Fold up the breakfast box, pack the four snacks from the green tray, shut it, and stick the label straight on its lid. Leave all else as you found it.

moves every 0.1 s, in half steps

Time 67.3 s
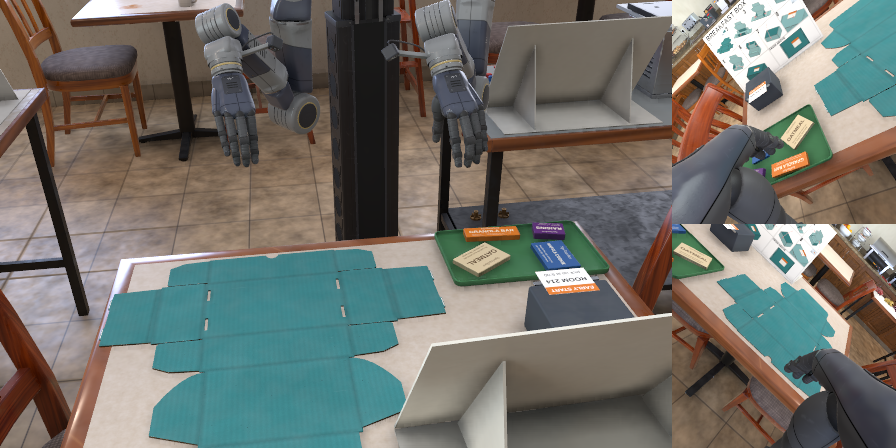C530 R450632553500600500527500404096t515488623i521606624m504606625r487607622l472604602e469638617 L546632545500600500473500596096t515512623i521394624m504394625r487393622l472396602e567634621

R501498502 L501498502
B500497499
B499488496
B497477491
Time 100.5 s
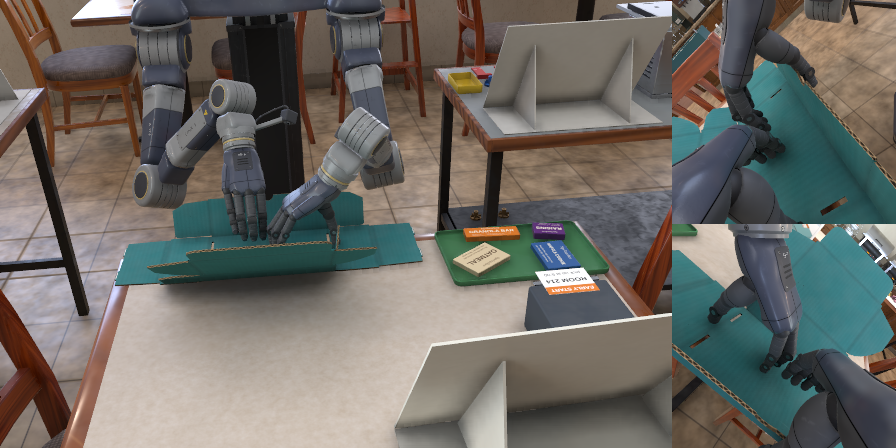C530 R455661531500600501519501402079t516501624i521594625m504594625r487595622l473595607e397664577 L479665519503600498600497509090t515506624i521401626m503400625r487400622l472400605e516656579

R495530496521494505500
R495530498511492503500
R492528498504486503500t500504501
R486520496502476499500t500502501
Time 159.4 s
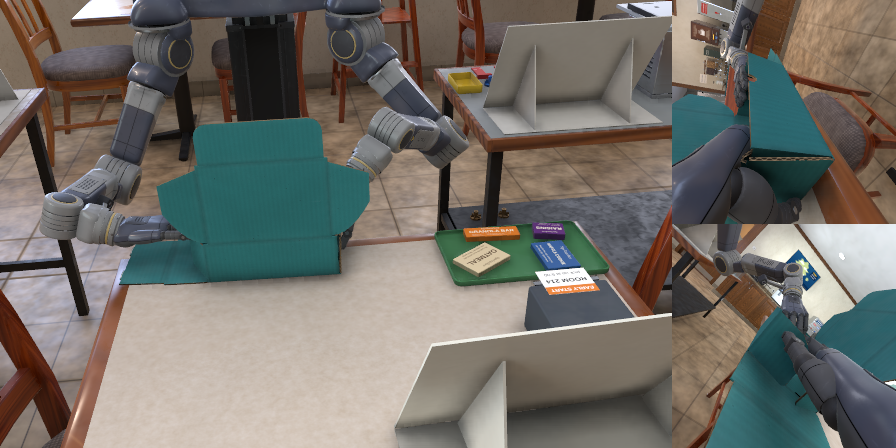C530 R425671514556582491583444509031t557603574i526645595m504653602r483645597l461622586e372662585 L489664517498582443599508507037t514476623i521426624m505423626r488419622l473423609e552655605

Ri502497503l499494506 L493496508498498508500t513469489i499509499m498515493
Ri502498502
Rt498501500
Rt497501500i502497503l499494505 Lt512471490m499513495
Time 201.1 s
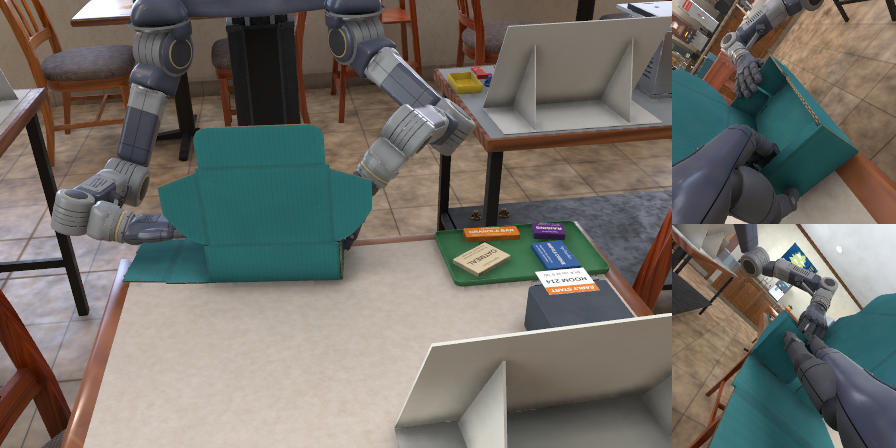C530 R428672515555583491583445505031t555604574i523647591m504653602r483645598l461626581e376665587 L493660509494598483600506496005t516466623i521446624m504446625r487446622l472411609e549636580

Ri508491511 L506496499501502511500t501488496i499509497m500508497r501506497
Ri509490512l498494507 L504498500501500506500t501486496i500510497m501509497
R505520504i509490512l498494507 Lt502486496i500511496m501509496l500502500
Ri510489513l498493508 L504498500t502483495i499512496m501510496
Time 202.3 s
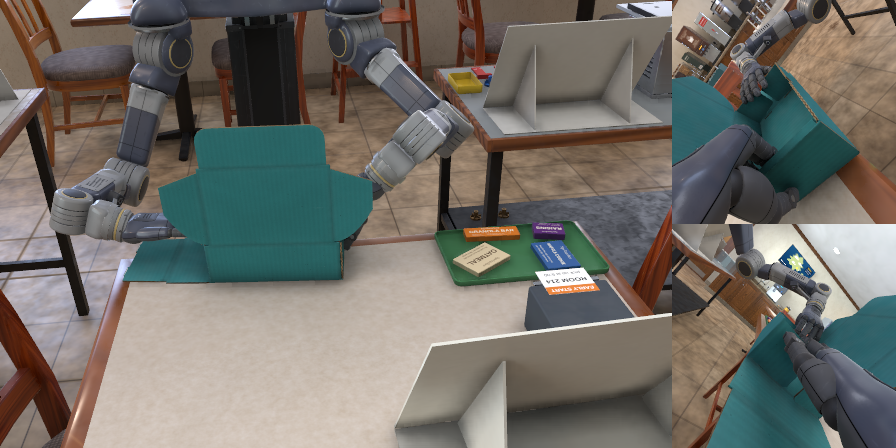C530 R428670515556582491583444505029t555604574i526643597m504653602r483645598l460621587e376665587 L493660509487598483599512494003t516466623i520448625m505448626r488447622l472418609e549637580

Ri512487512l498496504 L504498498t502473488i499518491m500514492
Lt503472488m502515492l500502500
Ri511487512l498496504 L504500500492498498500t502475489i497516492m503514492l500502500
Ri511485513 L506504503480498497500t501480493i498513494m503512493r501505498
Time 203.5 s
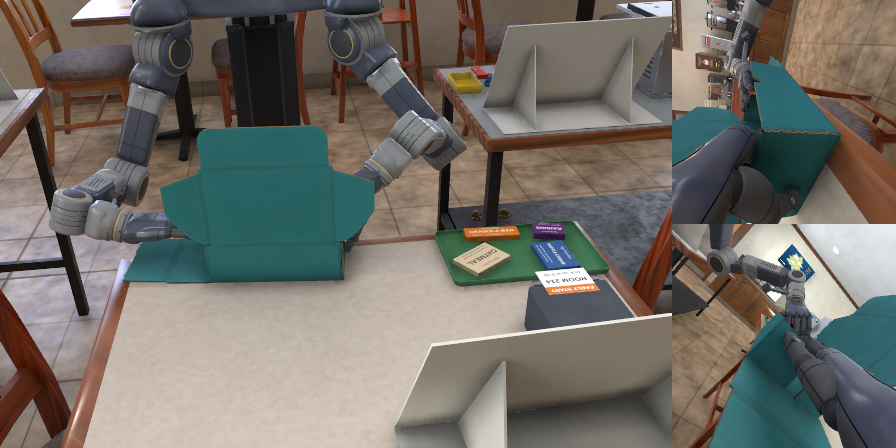C530 R428670515556582491583444504029t555604574i527643597m504653602r483645598l460624584e376665587 L494662510487576437599508490004t515468624i521448625m502448627r487447622l472423609e550655602

L505514502478498501500
Ri509488511 L505520502488498499500i499506498l500501500
Rl498496504 L507526501t500493498
L506530499t502491497m501506497r501502499
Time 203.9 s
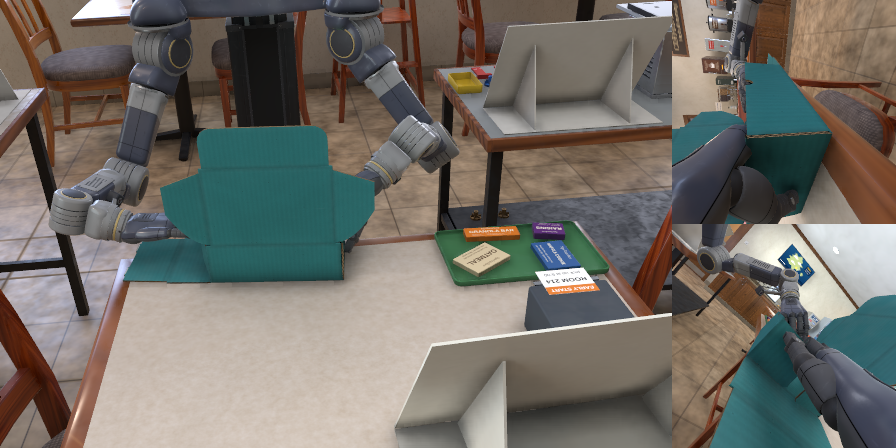C530 R428670515556582491583444504029t555604574i527643597m504653602r483645598l460622586e376665587 L493662510487570430599508490005t514468624i521448625m503448627r487447622l472424609e547659606

L506534499l500501500
Rl499496504 L506536499
L506538499
hold
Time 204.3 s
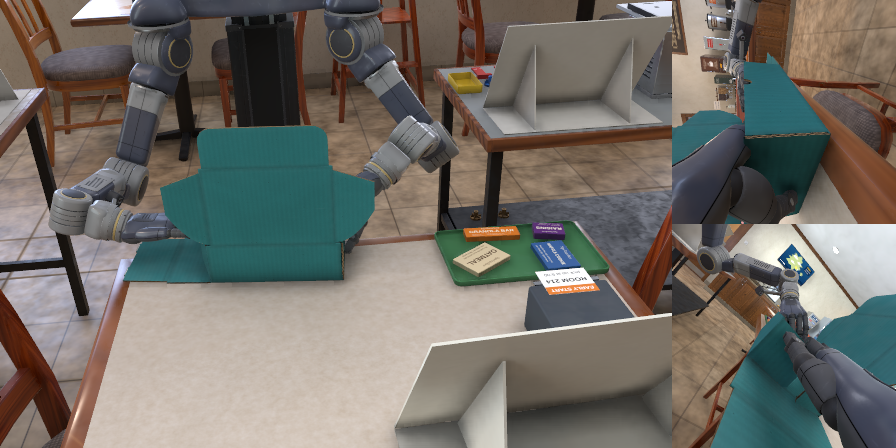C530 R428671515556582491583444504029t555604574i527643597m504653602r483645598l460623585e376665587 L493663510488571431599508491005t513468623i521448625m503448627r488447622l472425609e547659606

Ri509488511
hold
hold
L506524499t502496499i500503499m501503498r500501500
Rl500497504 L506514499t501500500i500501500m500501500r500501500
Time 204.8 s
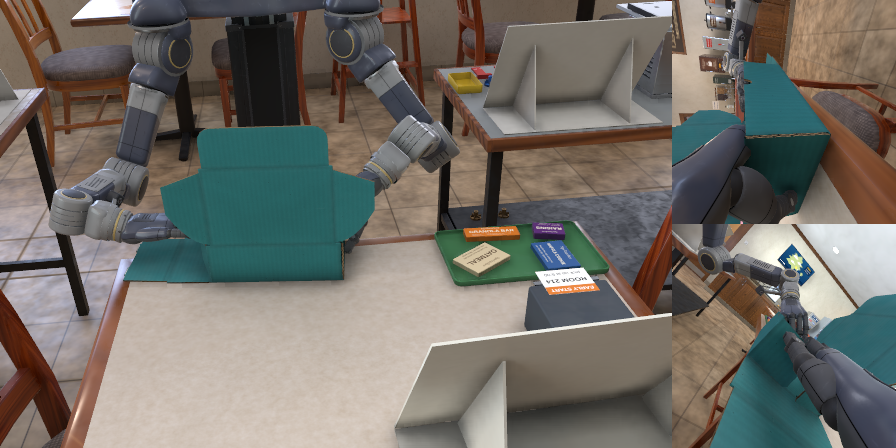C530 R428671515556582491583444504029t555604574i527643597m504653602r483645598l460623585e376665587 L494663510488572431599508490005t513468623i521448625m504447627r488447622l472425609e548659605

L506504499t500502500i500499500m500499500r500498500l500498500
Ri508488511 L504496500493502499500t500503500i500497500m500497500r500497500l500497500
Rl499496504 L502490499506500499500t500504500i500496499m500496499r500495500l500495500e514484488
L498488501520498499500t500508501i500486501m500489499r500489500l500492500
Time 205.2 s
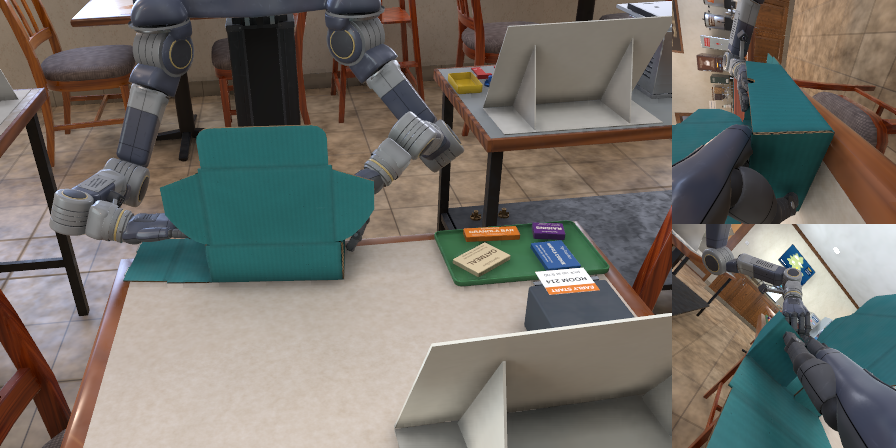C530 R428671515556582491583444505029t555604574i527643597m504653602r483645598l461624584e376665587 L494661510489575435599507491013t513471623i521443625m503443627r487443622l472421609e549657604

L495488503529496496500t501516501i500481499m500478498r500480500l500486499
Rl498495505 L494490506535496493500t502520501i500477499m501477498l500484497
L493494508534494491500t502514500i500484499m501485499l500490498
Rl497495505 L496498509530492493500t501505500m500492500r500491499l501498500
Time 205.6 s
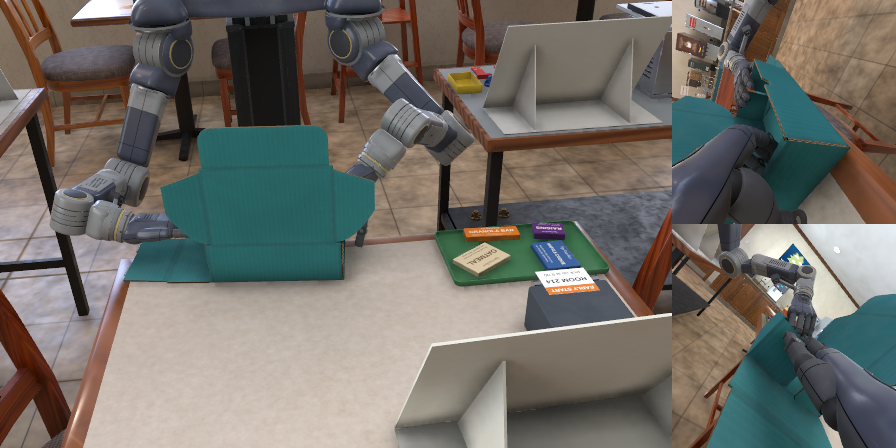C530 R428671515556582491583444505029t555604574i527643597m504653602r483645598l461623585e376665587 L493660512496589455600503496055t514490624i521420625m504421625r487424622l472404607e552648594

L498500508531492495500t501498500i500498501l501503501
R506524506i508489511 L498500508533494494500l501505502
R504510507 L496500509533494494500l500506502
R503494510 L496502509531492495500l499503501
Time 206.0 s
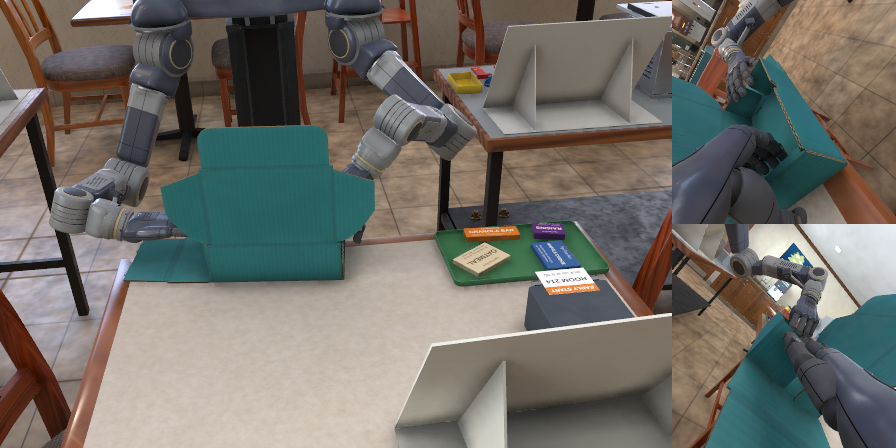C530 R428670515555583491583445504029t555604574i527643598m504653602r483645598l460622586e375665587 L493661515501597475600499501054t515488624i521419626m504418625r487418621l473409609e552641586

R494470514l498496504 L499502510531492495500l499504500e495468469
R483448518i505490509 L497504511530494493500
R475432518i501498502l501503498 L495510512524496494500
R475434518i495508492l502504496 L492520511516496496500l501503500
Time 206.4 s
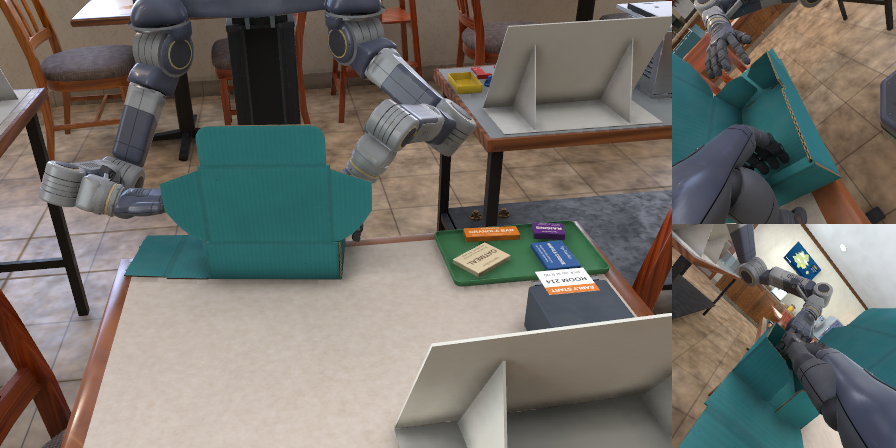C530 R424658519553585491585448506024t555604574i535632608m504653602r483645598l458620588e373663586 L492663518507600498600493506054t515487624i521419626m504418625r487418621l472414609e550636580

R486460512i494511489l502504496 L490528507
R496486505i493509490l501502497 L492528507
Ri496505495l500502497 L496520505500500500500
Li501497500m501500500
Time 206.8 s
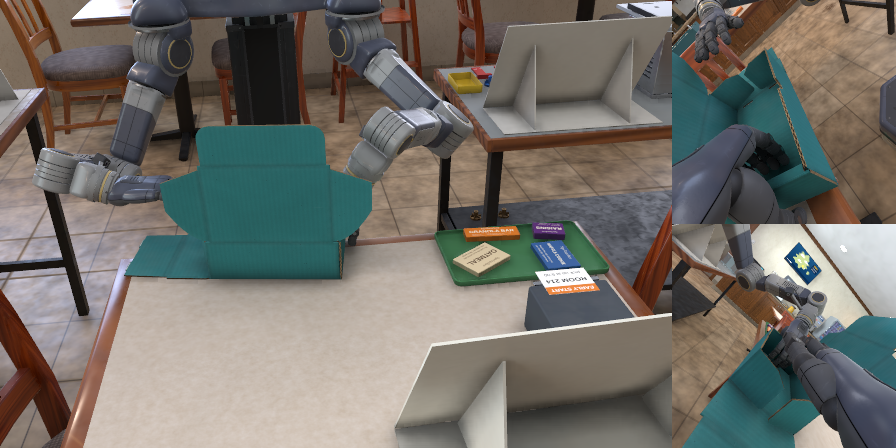C530 R423655520552585491585448506029t555604574i527643597m504653602r483645598l460621588e372662585 L490665519505600500600495507051t515487624i520422625m504420625r487418621l473416609e549637580

Ri499501499 Li501496500
Li501495501m501499501
Li501494501
Li501493501m500498501
Li501492501
R501498502 Li501491501
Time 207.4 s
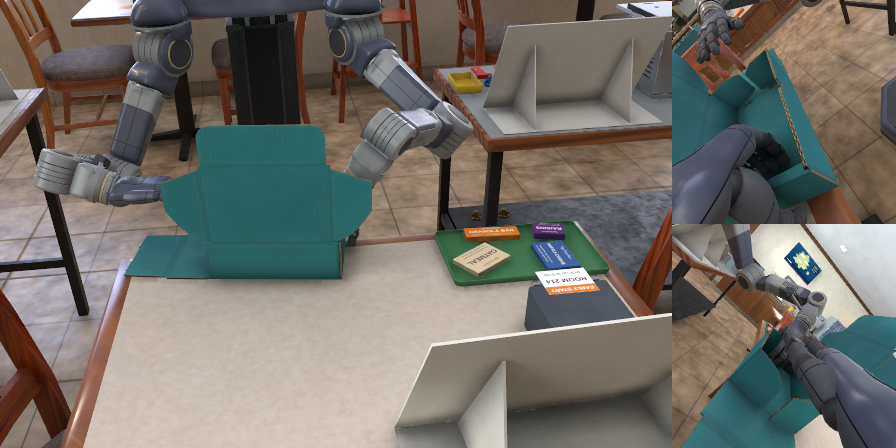C530 R423655520552585492585448506029t555604574i527643597m504653602r483645598l460621588e372662585 L490665518505600500600495507051t515487624i521422625m504420625r487418621l473416609e549638580

Lm500498501
Li502490501m500497501
hold
Li502489501
Rt503498501i500499502l500501498 Lm500498502
Rt519481512i498491511m500494507r500498502 Li502488501
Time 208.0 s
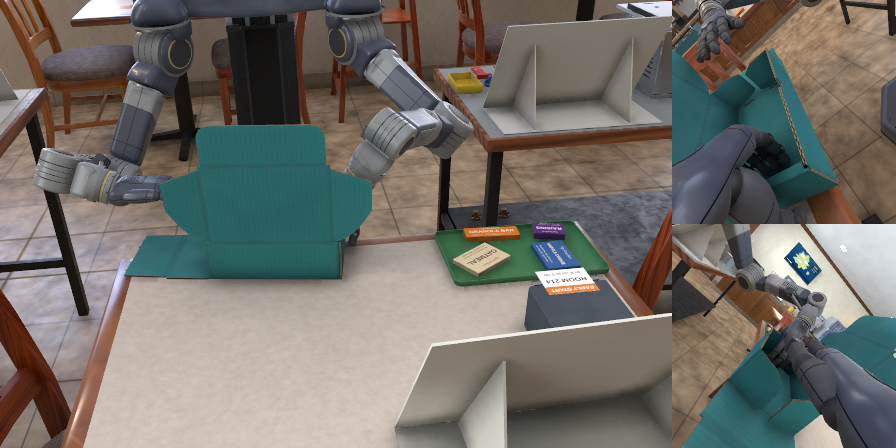C530 R423655520552585492585448506030t556603574i527643597m504653602r483645598l460621588e372662585 L491665518505600500600495507052t515487624i521421625m504418625r487418621l473416609e549638580

Rt522452530i496479519m500482515r502491509l502499501
Rt501424545i495471522m500467520r503481515l505494506 Li501488500
Rt457409541i496474517m500466517r504471519l508490510
Rt445427523i498483509m500475510r503479513l509489509
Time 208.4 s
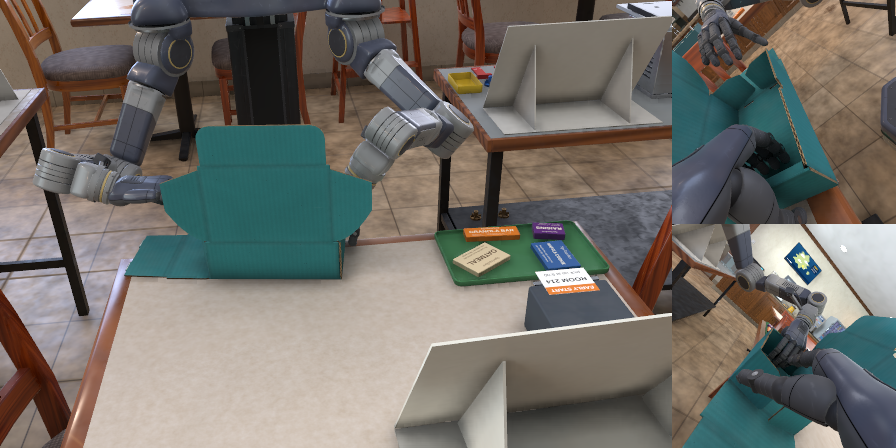C530 R423655520552585492585448506070t565534618i522614621m504623622r485627613l466613596e372662585 L491665518505600500600495507053t515487624i522419626m504419626r487418621l473416609e549638580

Rt456455505m500484503r502483508l506492506
Rt480479497r501489504l503495504 Lm500498501
Rt489492498
R500498500503508501500t493509500i500493501m500490500r500488501l501493504 Li500491500
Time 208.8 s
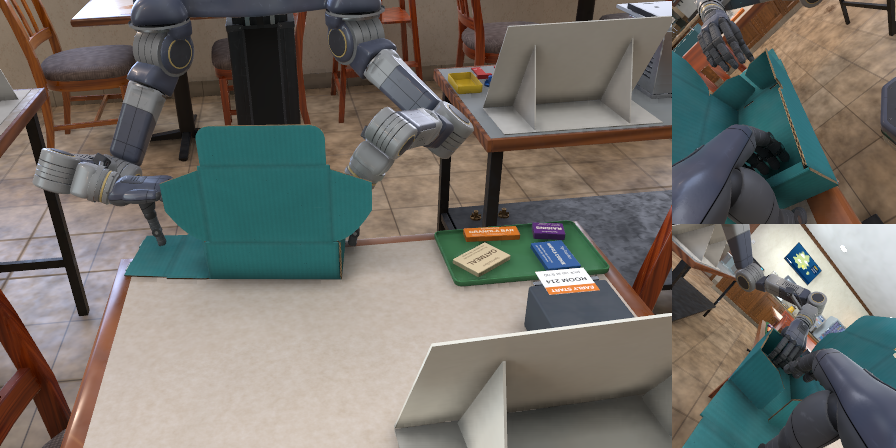C530 R423655520552585492585448506096t520488623i521604625m504607625r487608621l471605602e372662585 L491665518504600500600496507054t515487624i522417626m504419626r487418621l473416609e549638580

R500494500505522502500t495511501i500488500m500487500r500487500l501491505
R498492501506532503500t498514501i500490500m499487500r500488500 Lm500497500
R498492501507536505500i500494498m499488500r500488500l501493503e503516530 Li500492499
R499492498507536505500i500492499m500488500r500487500l501490503
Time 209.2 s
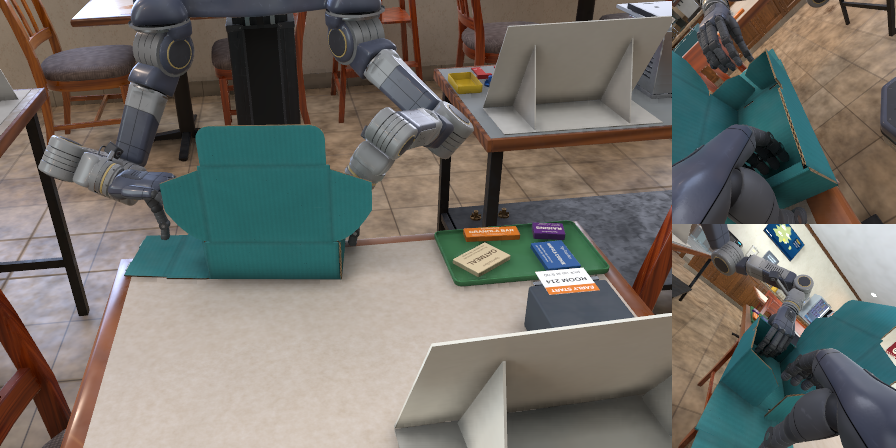C530 R423654520548587485586450485075t515502626i521592625m504592625r487593622l472595607e373665590 L491665519504600500600496507055t515487624i521417625m504418625r487418621l473416609e549638580

R499492498506536503500i500488500m500488500r500488500l501490502 Li500493500
R500490500508536502500t500501498i500487500m500488500r500488500l500488501 Lm500498501
R502490499508536502500t500508499i500488500m500488500r500488500l500487500 Li500494501
R502492499507534505500t500511500i500488500m500488500r500488500l500488500
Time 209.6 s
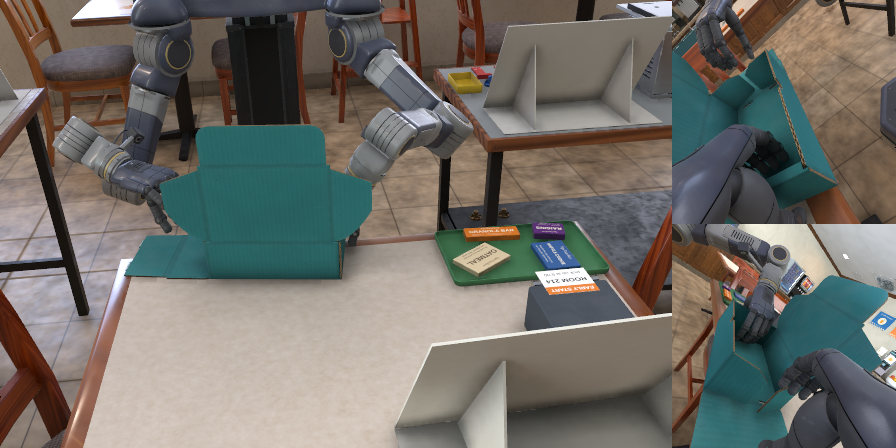C530 R423652519540589478579454459057t515506625i521578625m504577625r487577622l473580609e376668595 L491665519504600500600496507055t515487624i521417625m504418625r487418621l473416609e549638580

R499492498507534505500t500511500i500488500m500488500r500488500l500488500 Li500495501
R499492498506536503500t500511500i500493500m500495500r500495500l500495500 Lm500498501
R501492497506536503500t500511500i500495500m500495500r500495500l500495500
R502492499509536504500t500511500i500497500l500497500
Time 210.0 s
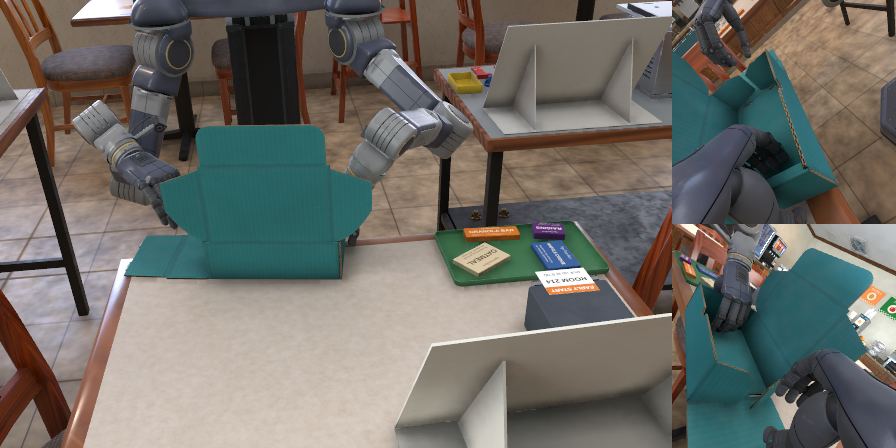C530 R422650518531591474566459437032t515520625i521567625m504567625r487567622l472570609e378670597 L491665519504600500600496507054t515487624i521418626m504418625r487418621l473416609e549638580

R502492499509536504500t500503500m500498500 Li500495500
R501492497507536505500t501514497i500491498m500495499
R501490497506534503500t500503500i500499500m500499500l500499500
R501490497506534503500t501513497i500495499m500497499 Li500496500
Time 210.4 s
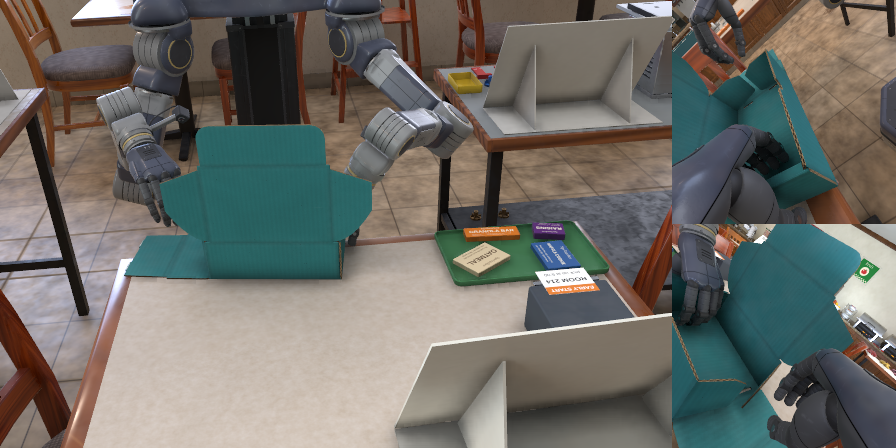C530 R422648518521594472548466419015t516531623i521560624m504562625r487565622l472567609e380670595 L490665519504600500600496506054t515487624i521418625m504419625r487418621l473416609e549638580

R501492497507536505500t499498501i500504501m500502500
R501492497507536505500 Lm501498501
R501492497509536504500m500502501 Li500496501
R500490496509536504500t500498501e498480458
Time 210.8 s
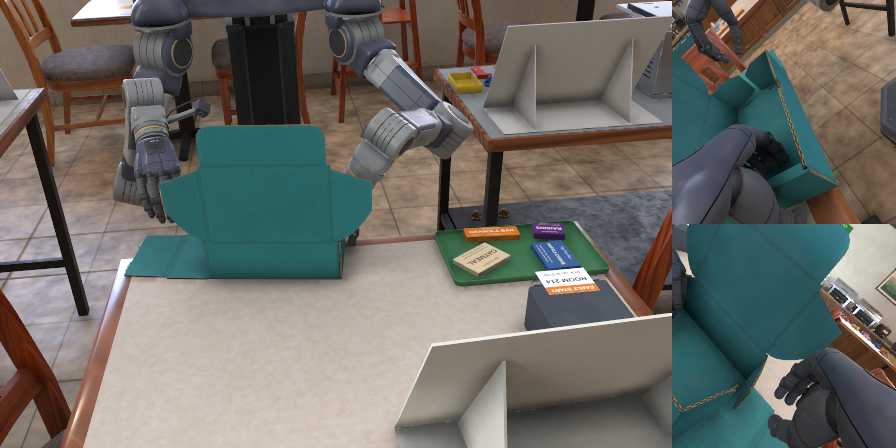C530 R422647517512596473528471408018t515530624i521563625m504564625r487565622l472567609e381667589 L490665519504600500600496506054t515487624i521418625m504419625r487418621l473416609e549638580

R500490496507536505500e500478454
R501492497507536505500e507478453
R501492497509536504500 Li500496500
R504506491506526503500 Lm500498501
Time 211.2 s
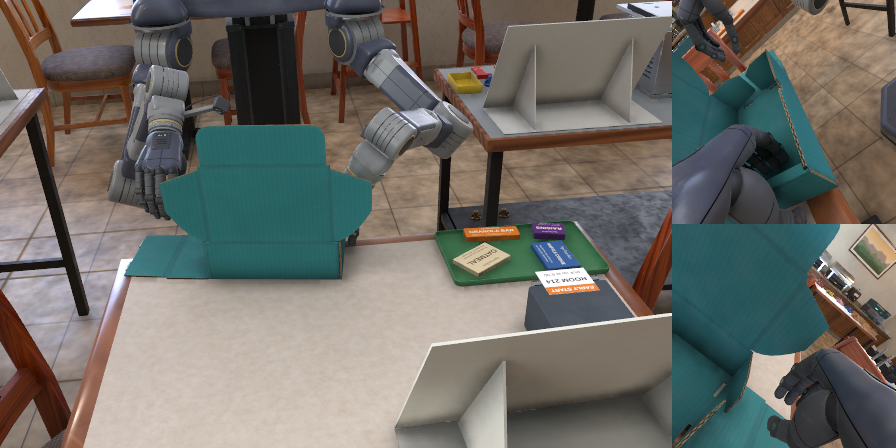C530 R421645516501598478499478402020t515529625i521564625m504564625r487565622l472567609e382662579 L490665519504600500600496506054t515487624i521418626m504419625r487418621l473416609e549638580

R509532484503512501500 Li500497500
R516548480
R523546476
R534532484
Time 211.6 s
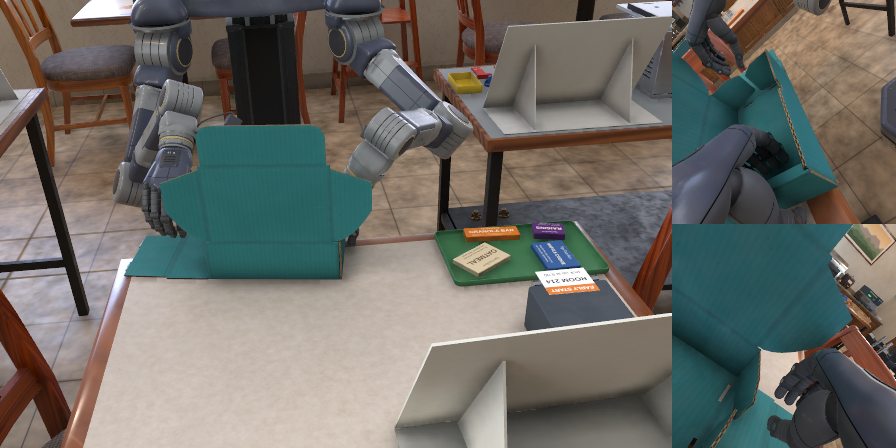C530 R425653512499598480494480402020t515529625i521564625m504564625r487565622l472567609e384664581 L490665519504600500600496506054t515487624i521418625m504419625r487418621l473416609e549638580

R547514502
R554502512 Lm500497501
R556498511
R554500503
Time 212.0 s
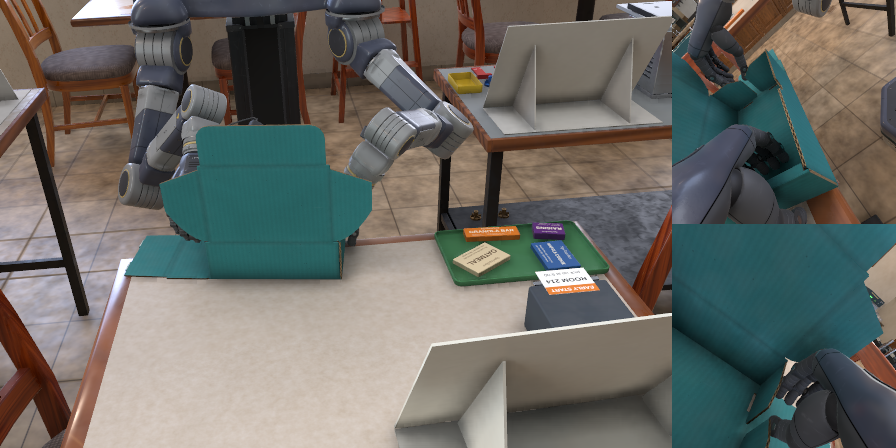C530 R436655513499598480494480402020t515529625i521564625m504564625r487565622l472567609e389664578 L490665519504600500600496506054t515487624i521418625m504419625r487418621l473416609e549638580

R553500489
R548502479e519478467
R535500472 Li500498501
R522500477i501501500
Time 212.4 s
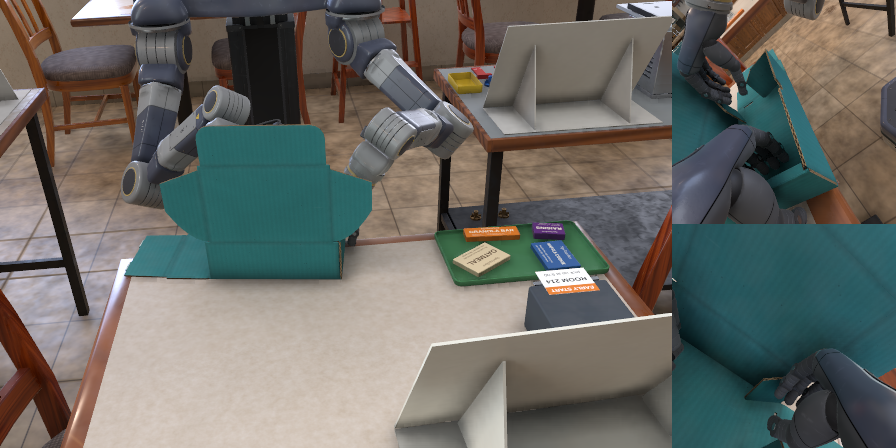C530 R446655509499598480494480402019t515529625i521564625m504564625r487565622l472567609e393660572 L490665519504600500600496506054t515487624i521418625m504419625r487418621l473416609e549638580

R509500488 Lm499497501
R489498508
R464496531
R459478538i499500500
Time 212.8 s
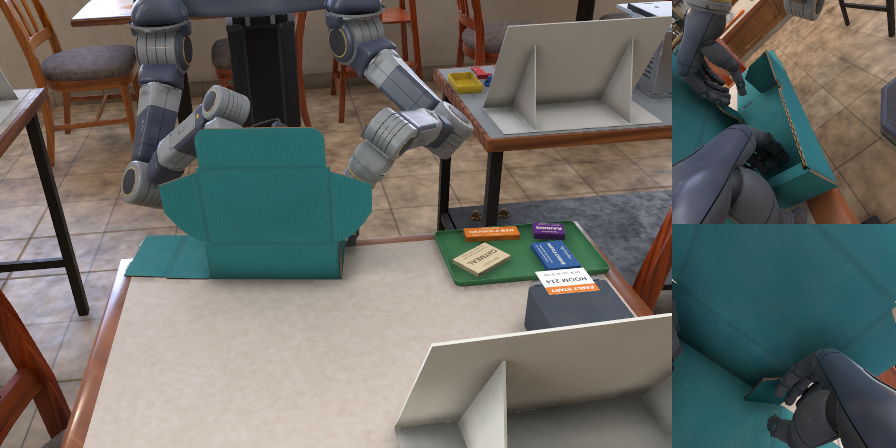C530 R444654511499598479494479402020t515529625i522564625m504564625r487565622l472567609e392661573 L490665519504600500600496506054t515487624i521418626m504419625r487418621l473416609e549638580

R477448528
R485432522 Li501498500m500497501
R474434523
R452452526
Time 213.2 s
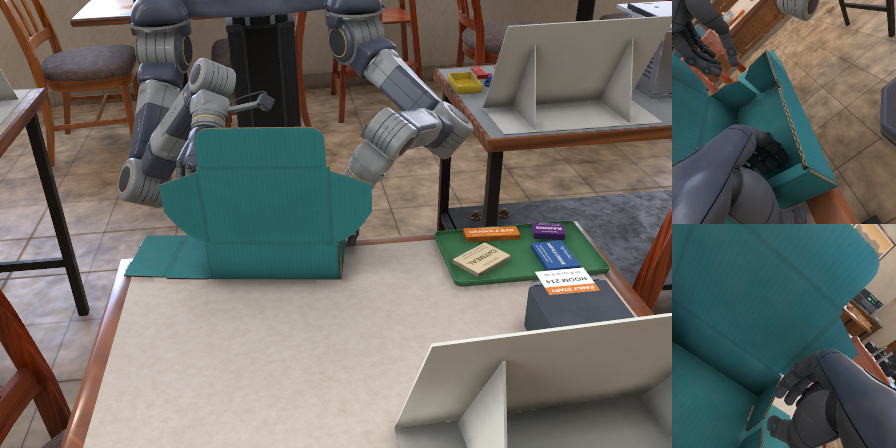C530 R438642516499598479494479402020t515529625i521564625m504564625r487565622l472567609e392656568 L490665519504600500600496506054t515487624i521418625m504418625r487418621l473416609e549638580

R434474529e466498505
R423488530
R420490529e442504522
R437492522e437490514
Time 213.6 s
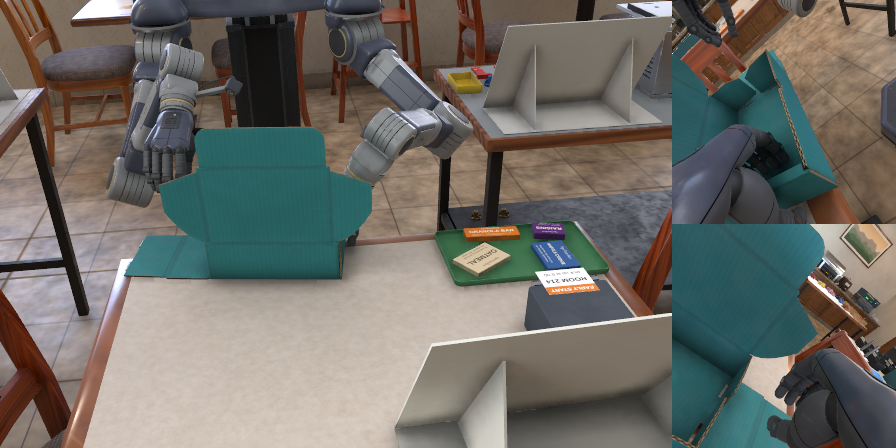C530 R423638523500598479494479402020t515529625i521564625m504564625r487565622l472567609e383657571 L490665519504600500600496506054t515487624i521418625m504419625r487418621l473416609e549638580

R470498512e462490505
Li501499501
R502500499 Lm500497501
hold
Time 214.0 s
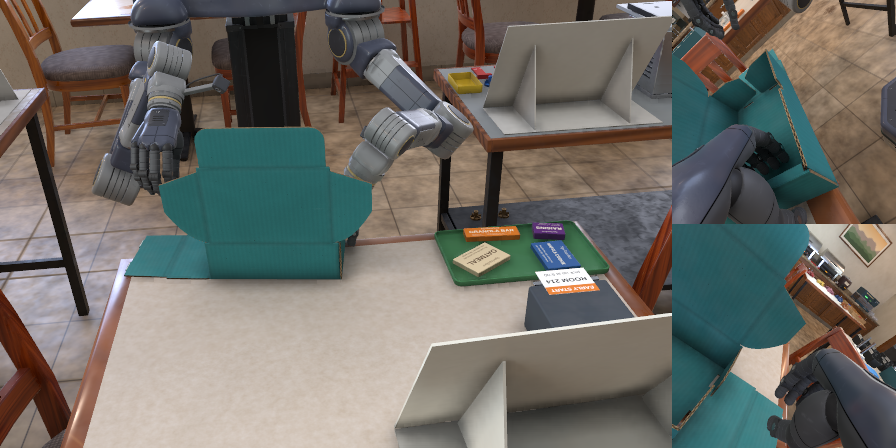C530 R419637524499598479494479402020t515529625i521564625m504564625r487565622l472567609e378656572 L490665519504600500600496507054t515487624i521419626m504419625r487418621l473416609e549638580

hold
R493504508492488498500t500496500i500504500m500504500r500503500l500504500
R484508517483474493500t500488500i500512500m500512500r500511500l500512500
R480510522481468490500t500480500i500520500m500515500r500514500l499519500 Li500499500
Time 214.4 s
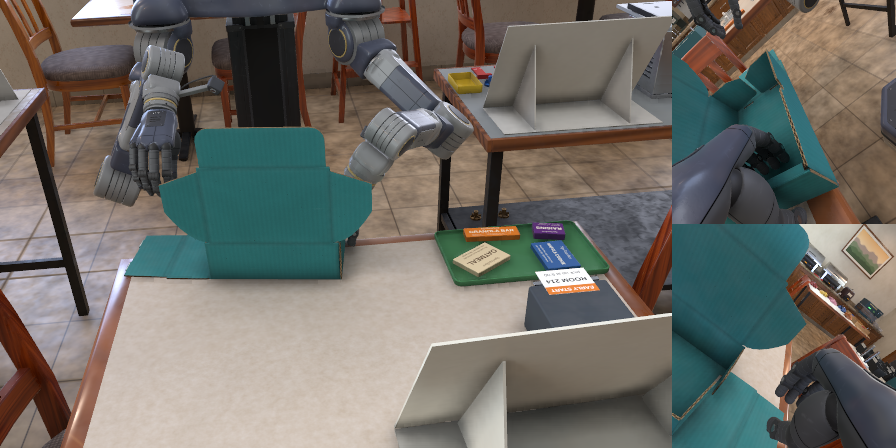C530 R417638526504596474503474404028t515526625i521568625m504568625r487568622l472571609e376661580 L490665518504600500600496507054t515487624i521419626m504419625r487418621l473416609e549638580

R482508521481468490500t500483500m500516500r500513500l501515500
R482508521479470491500m500511500r500512500
R482508521479470491500l501503500
R481510519482470492500l500502500
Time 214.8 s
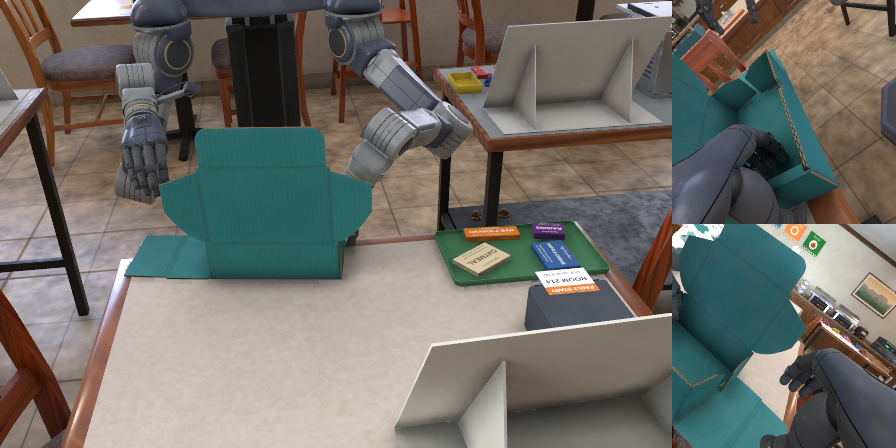C530 R414640530518591462523459412060t515509625i521585625m504584626r487584622l473586609e380672603 L490665519504600500600496507053t515487624i521419625m504419625r487418621l473416609e549638580

R483510518482470492500
R483510518481468490500
R480510518479468491500
R480510518479470491500
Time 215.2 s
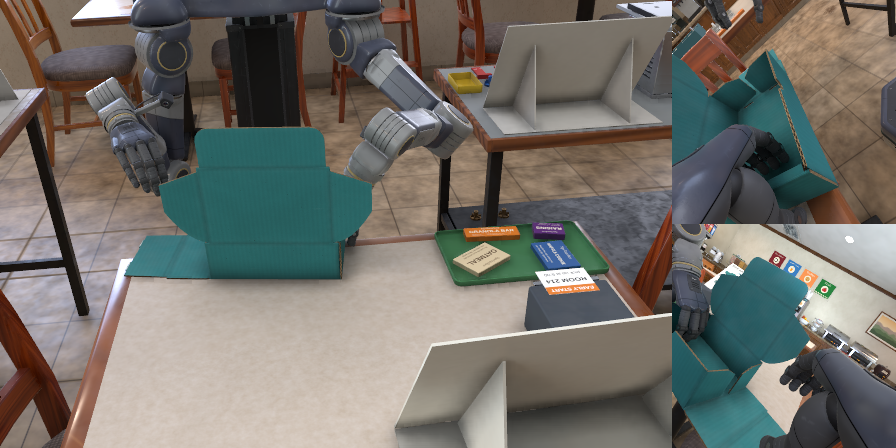C530 R410641534534583455538444426061t515509625i521585625m504585626r487586622l473588609e392676617 L490665519504600500600496507054t515487624i521419625m504419625r487418621l473416609e549638580

R483510518482470492500
R483512518482468492500
R482518517482468492500
R481532515482470492500
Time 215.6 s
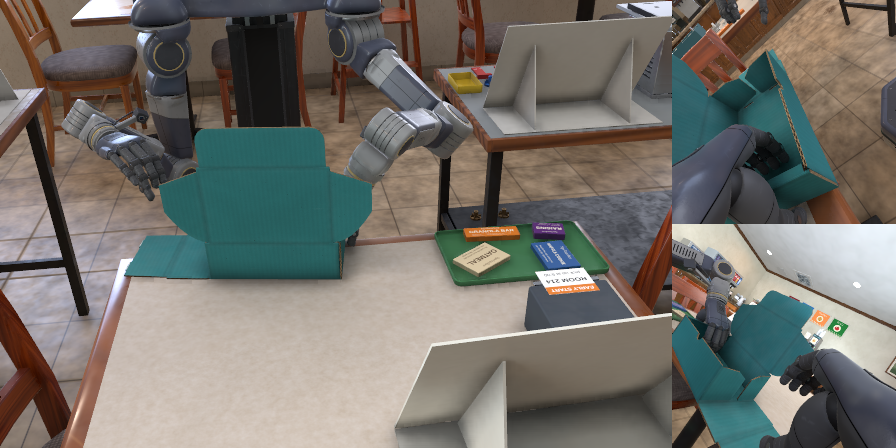C530 R407643537548574453548433443061t515509625i521585625m504585626r487586622l473588609e396676620 L490665519504600500600496507054t515487624i521419625m504419625r487418621l473416609e549638580

R483550514482474492500
R488572507488484495500
R495586498
R504582486
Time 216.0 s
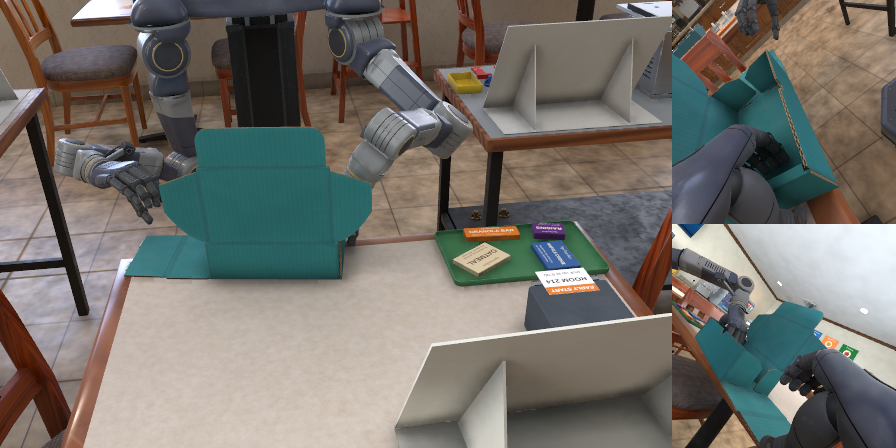C530 R404658539559566453552425459061t515509625i521585625m504585626r487586622l473588609e403677622 L490665519504600500600496507054t515487624i521419625m504419625r487418621l473416609e549638580

R511568474
R523538458
R529502448
R526452463502500504500
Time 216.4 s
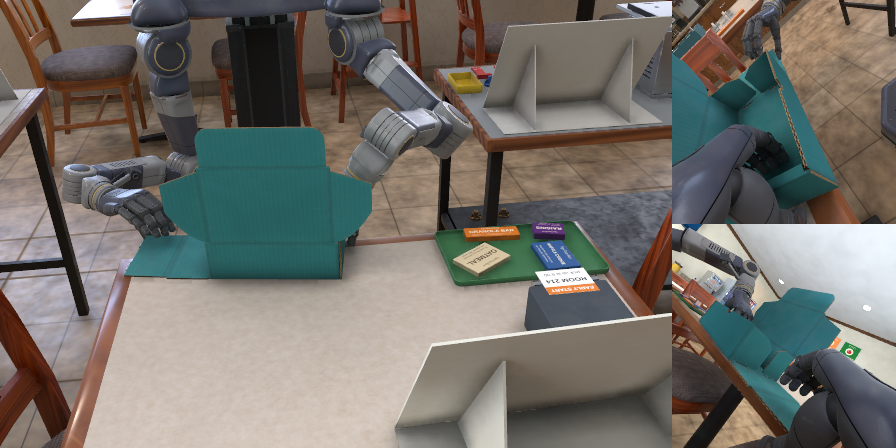C530 R409667530559567454552426458061t515509625i521585625m504585626r487586622l473588609e401677622 L490665519504600500600496507054t515487624i521419625m504419625r487418621l473416609e549638580

R519412485506500506500
R528396496507500508500
R541400496505500509500e431490465
R558408494507500510500 Lm499496501
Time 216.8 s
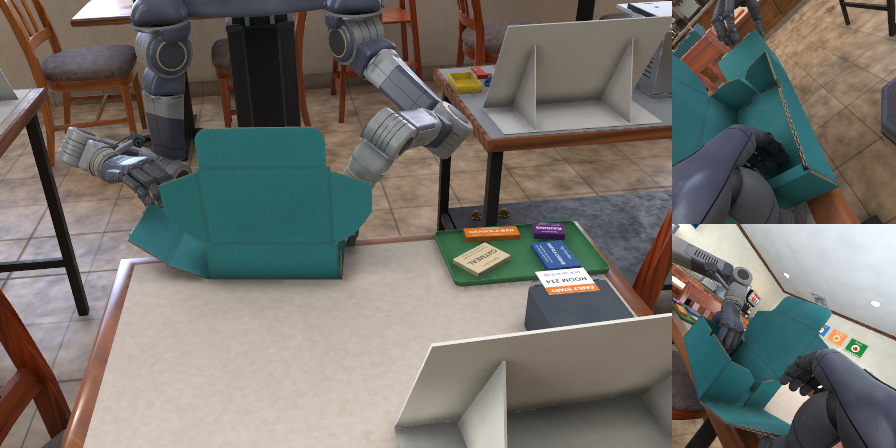C530 R415647528555572457557431456062t516508625i521585625m504585626r487586622l473588609e389676615 L490665519504600500600496507054t515487624i521419625m504419625r487418621l473416609e549638580

R571420493509500513500t499501499
R589436493510500515500
R597452491513500516500 Lm500496501
R597470491513500516500t500502500
